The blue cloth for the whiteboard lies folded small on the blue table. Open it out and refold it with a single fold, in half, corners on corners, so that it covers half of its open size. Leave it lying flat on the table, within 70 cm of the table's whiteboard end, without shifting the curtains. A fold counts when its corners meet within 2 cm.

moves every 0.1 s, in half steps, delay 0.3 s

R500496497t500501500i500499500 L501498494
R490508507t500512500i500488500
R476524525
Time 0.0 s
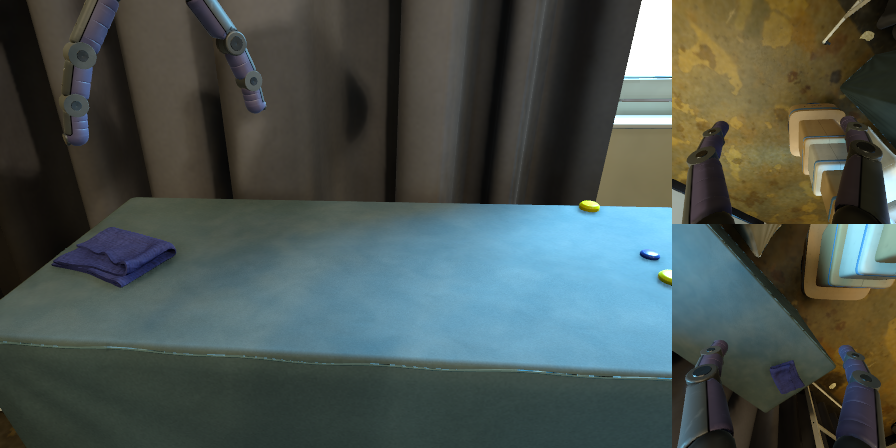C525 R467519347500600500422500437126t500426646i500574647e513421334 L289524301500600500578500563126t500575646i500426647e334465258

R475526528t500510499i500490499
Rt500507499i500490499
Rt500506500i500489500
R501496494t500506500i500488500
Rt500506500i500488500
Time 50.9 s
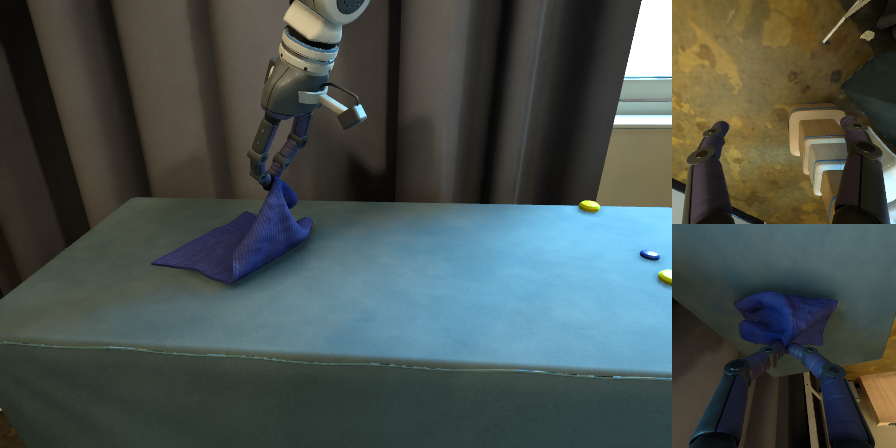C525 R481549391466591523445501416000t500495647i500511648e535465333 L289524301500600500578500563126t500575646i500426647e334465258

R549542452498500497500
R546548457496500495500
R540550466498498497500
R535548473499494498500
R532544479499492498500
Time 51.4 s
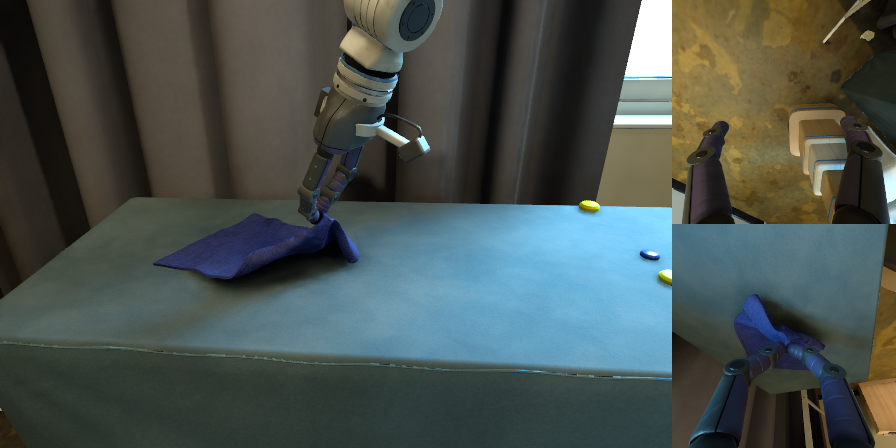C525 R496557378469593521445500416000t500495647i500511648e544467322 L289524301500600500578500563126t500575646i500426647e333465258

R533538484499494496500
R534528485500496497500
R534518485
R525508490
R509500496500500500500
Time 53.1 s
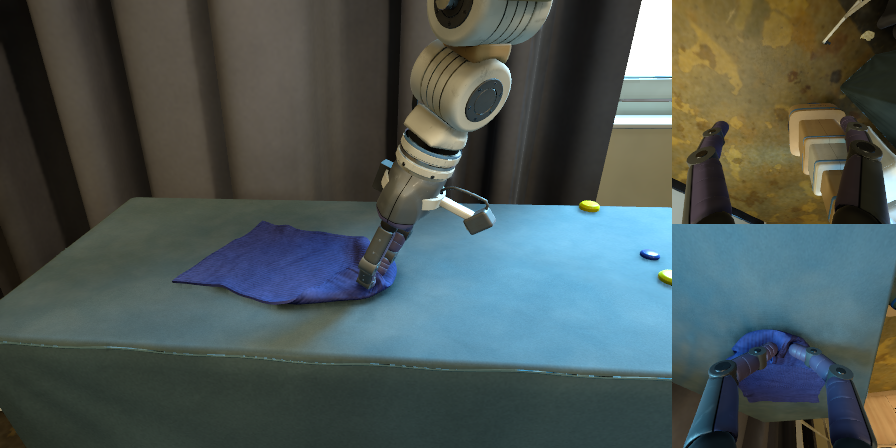C525 R510573370470594517450500414017t500482646i500516646e545467320 L289524301500600500578500563126t500575646i500426647e333465258

R499462498
R484456509496498491500
R455474527487492475500
R431488545480486462500
R424492552477486458500
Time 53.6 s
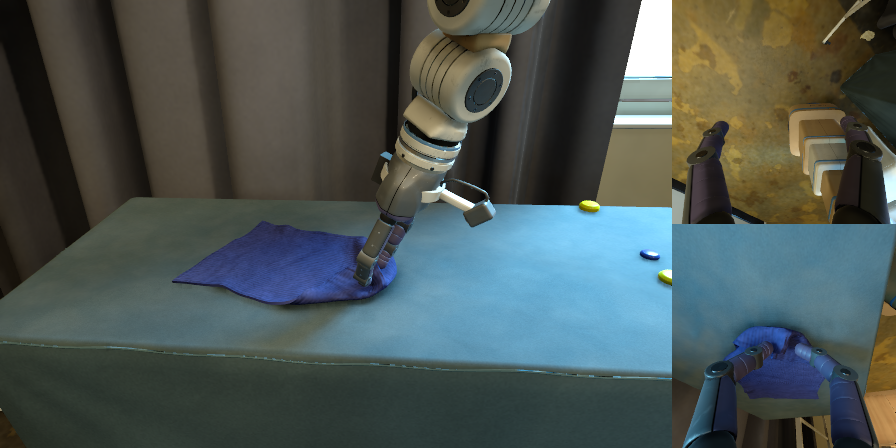C525 R510570370470594517450500414024t500479646i500520647e546466318 L289524301500600500578500563126t500575646i500426647e333465258

R441490538483490466500
R469492515
R493494500498498494500
hold
L504498495
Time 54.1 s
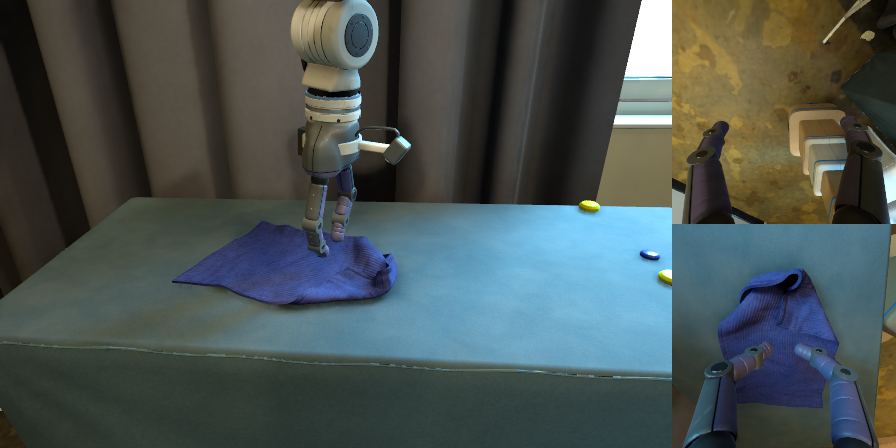C525 R496566380498600501458499409024t500479646i500520647e526468342 L289524301500600500578500563126t500575646i500426647e334465258

hold
L501498494
R508502504501492502500t500506500i500495500
R522512514501476502500
R532520521500464500500i500494500
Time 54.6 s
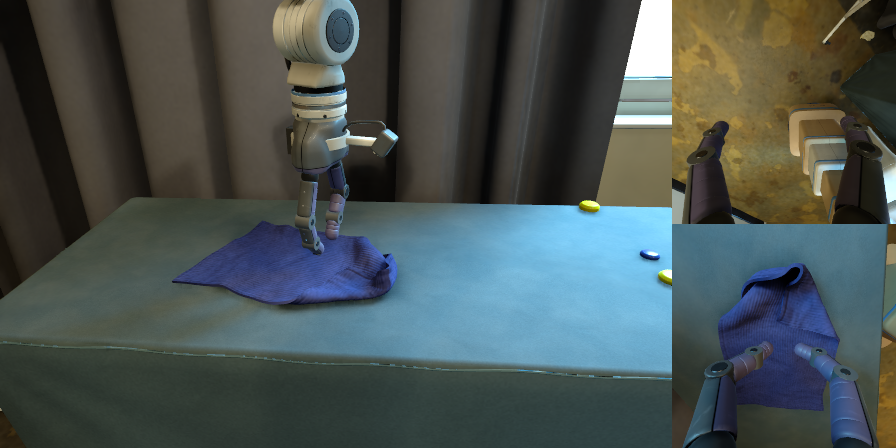C525 R495566380500600500459500409024t500479646i500520647e523468344 L289524301500600500578500563126t500575646i500426647e334465258

R536522523502460499500t500507497i500489496
R528524519502468499500t500501500i500498500
R515524507502484499500
R503518500
R500508497
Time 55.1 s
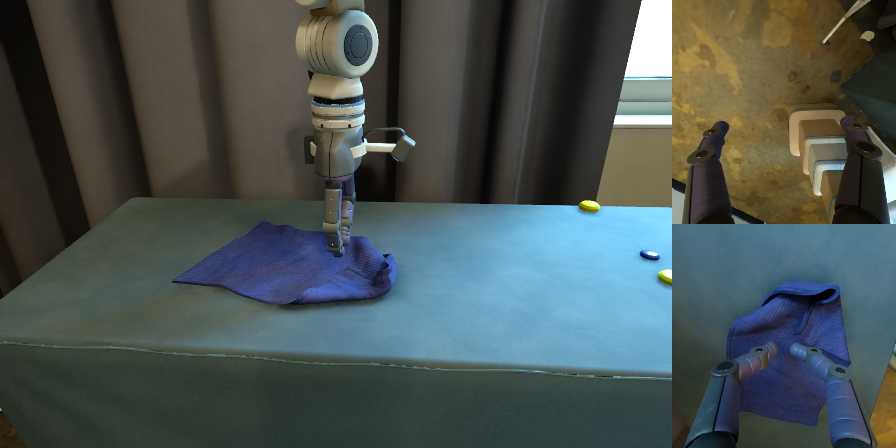C525 R501570385500600500481499402010t500486646i500513646e522470344 L289524301500600500578500563126t500575646i500426647e334465258

hold
hold
hold
R505496489500514500500t500488500i500512500
R508496480500526500500t500477500i500524500
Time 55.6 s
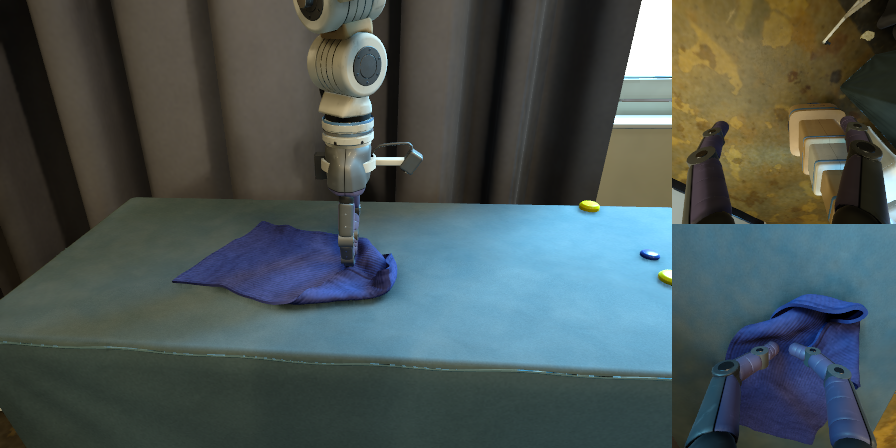C525 R503575386500600500488500401011t500486646i500513647e520472345 L289524301500600500578500563126t500575646i500426647e334465258

R511496475500528500500t500467500i500533500
R511496475500524500500t500472500i500530500
R512496476500520500500
R511496477500516500500i500511499
R510498476500512500500i500504499
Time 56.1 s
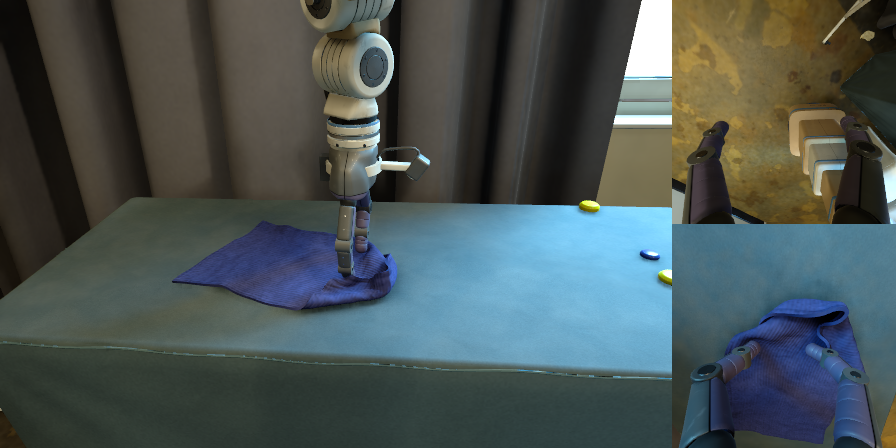C525 R505575383500600500471500404064t500458647i500539647e523471344 L289524301500600500578500563126t500575646i500426647e334465258

R512498476500512500500
R511496477501510502500
R511496477501508502500
R511496475500508500500
R512496476500508500500
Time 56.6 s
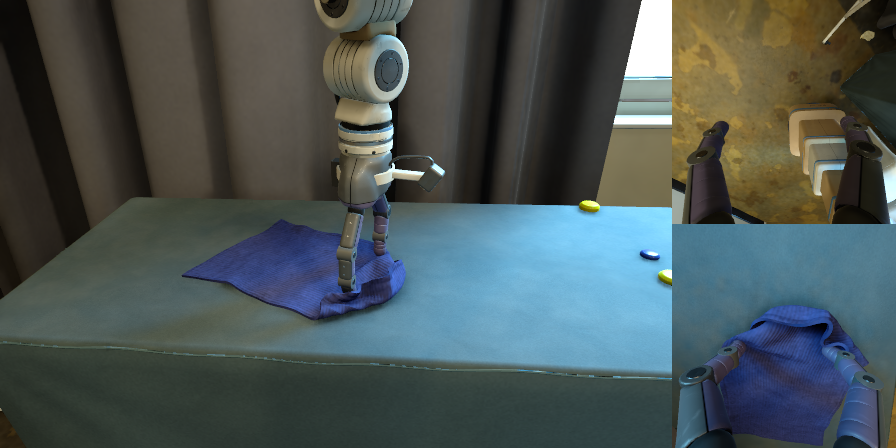C525 R508575377500600500459500409090t500447647i500553646e528470340 L289524301500600500578500563126t500575646i500426647e334465258

R511496477500506500500
R510496476498504501500
R512496476500504500500
R512498476500504500500
R512498476500504500500
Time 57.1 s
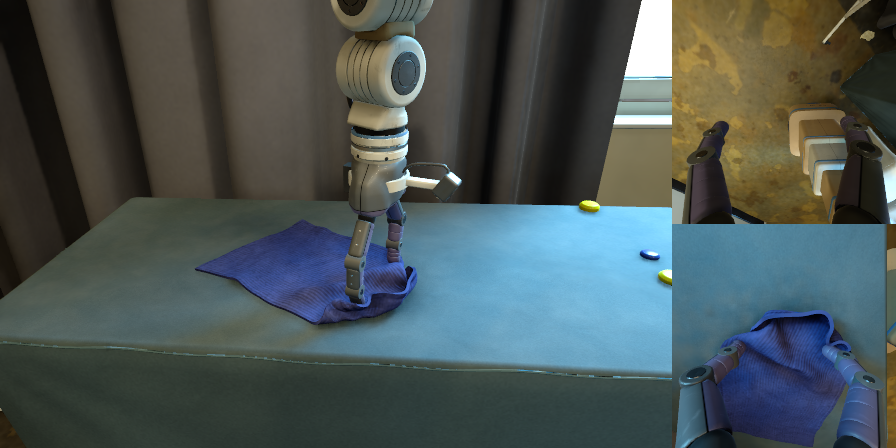C525 R511575372500600500453500412090t500447647i500553646e533469336 L289524301500600500578500563126t500575646i500426647e334465258

R510496476500504500500
R511496477500504500500t500500499
R512496476500504500500
R512496476
R511494477500502500500
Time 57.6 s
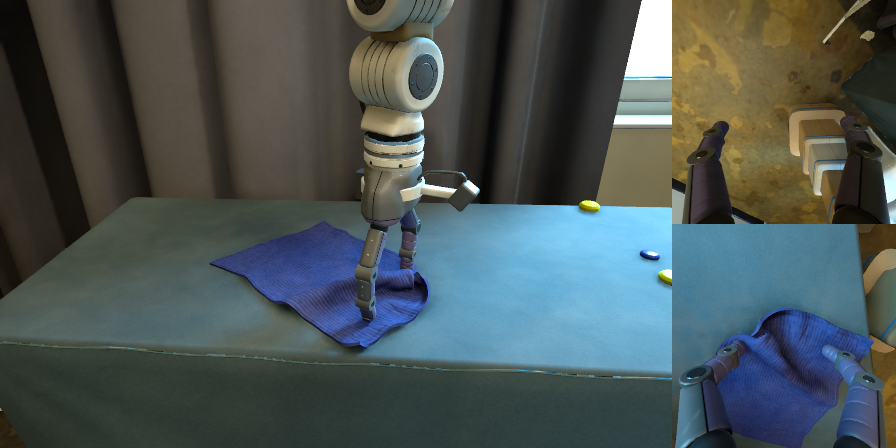C525 R514575366500600500450500414090t500447647i500553646e536468332 L289524301500600500578500563126t500575646i500426647e334465258

R507480483
R503464490500502500500
R498456501500504500500
R497456512500506500500
R493458527500510500500
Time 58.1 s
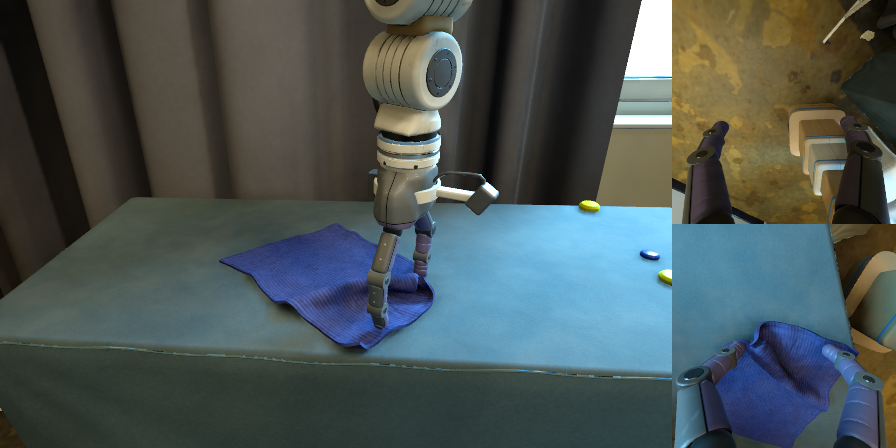C525 R517573361500600500448500415090t500447646i500553646e540466328 L289524301500600500578500563126t500575646i500426647e334465258

R488462538500512500500
R490476527500508500500
hold
hold
hold
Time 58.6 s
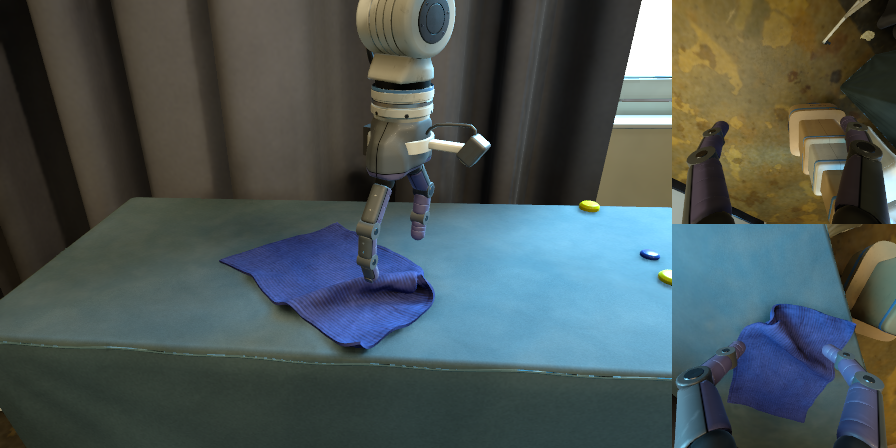C525 R515563368500600501441500419090t500447646i500553646e540465327 L289524301500600500578500563126t500575646i500426647e333465258

R500496497
Rt500506500i500494500
R501498494500504500500t500512500i500487500
R503502490500508500500i500487500
R503502488500508500500t500507500i500488500
R503502488500508500500t500504500i500488500
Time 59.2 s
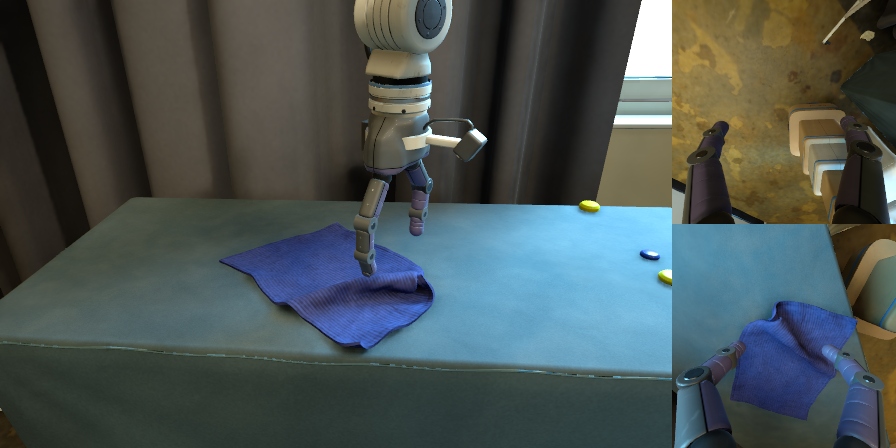C525 R515562368500600500441500419087t500448646i500552646e540465328 L289524301500600500578500563126t500575646i500426647e334465258

R503502488500508500500t500504500i500488500
R505502489500508500500t500511500i500488500
R505502489500508500500t500511500i500488500
R503502488500508500500t500512500i500488500
R503502488500506500500t500511500i500488500
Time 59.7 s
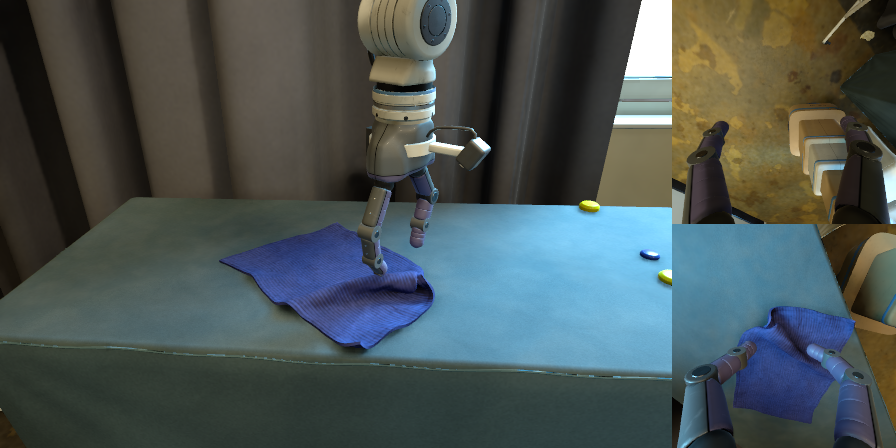C525 R516564366500600500435500424056t500461646i500533646e541465327 L289524301500600500578500563126t500575646i500426647e334465258

R506502488500506500500t500511500i500495500
R506502488500508500500t500510500i500495500
R505502489500508500500t500507498i500488496
R503502488500508500500t500503500i500497500
R503500488500508500500t500508497i500488495
